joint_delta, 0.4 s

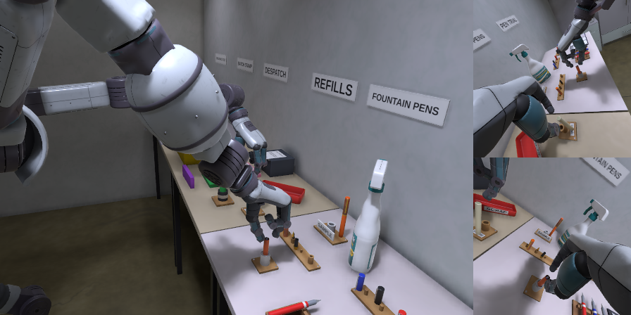R joints 24 139 -37 121 30 -13 116, 552 -627 103, 5 -3 -100, 91 -41 6, 9, tips 22 37 153, 23 79 155, 9 53 91. L joints 124 -7 -87 66 101 -58 -16, 705 -409 158, 0 0 -100, -7 100 0, 13, tips 21 -34 153, 23 -82 155, 8 -54 93. Torso joints 382. Camera 26 -1035 559, 66 66 -36, 72 -69 3

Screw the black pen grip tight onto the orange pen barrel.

R458493536427489583462500t500500500i500500500m500501502 L500499500499500500500501t500500500i500500499m500500500
